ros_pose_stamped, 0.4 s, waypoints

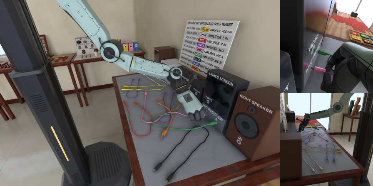R 605 -385 821, 34 -8 -94, -23 -97 -1, 0, tips 21 45 128, 25 63 129, 8 53 80, -14 49 72. Base. Camera 136 -816 1310, 29 82 -49, 93 -37 -6
pose: {position: {x: 0.6053, y: -0.3847, z: 0.8210}, orientation: {x: 0.977, y: -0.116, z: 0.178, w: 0.018}}
gripper: {position: 0.0000}
thumb: {thumb_x: 0.0211, thumb_y: 0.0447, thumb_z: 0.1276}
index: {index_x: 0.0252, index_y: 0.0632, index_z: 0.1294}
middle: {middle_x: 0.0083, middle_y: 0.0526, middle_z: 0.0803}
ring: {ring_x: -0.0135, ring_y: 0.0490, ring_z: 0.0718}
base: {forward: 0.0000, left: 0.0000, turn_left: 0.000}

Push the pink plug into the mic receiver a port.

pose: {position: {x: 0.6238, y: -0.3848, z: 0.8263}, orientation: {x: 0.977, y: -0.114, z: 0.180, w: 0.019}}
gripper: {position: 0.0001}
thumb: {thumb_x: 0.0250, thumb_y: 0.0638, thumb_z: 0.1176}
index: {index_x: 0.0292, index_y: 0.0465, index_z: 0.1189}
middle: {middle_x: 0.0083, middle_y: 0.0531, middle_z: 0.0773}
ring: {ring_x: -0.0135, ring_y: 0.0499, ring_z: 0.0689}
